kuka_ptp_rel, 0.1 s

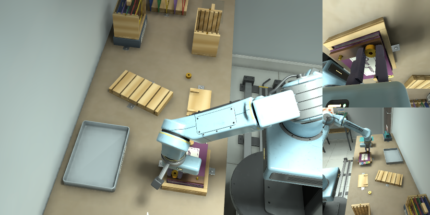R joints -68 47 -49 96 24 66 83, 492 322 866, 0 0 -100, 99 -14 0, 19. Torso joints 444. Camera 474 866 1859, 7 -62 -78, -99 -14 3

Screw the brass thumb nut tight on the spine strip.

PTP_REL {A1 -1.57, A2 1.47, A3 -3.26, A4 0.46, A5 2.11, A6 1.90, A7 9.26}
GRIP(0.0)
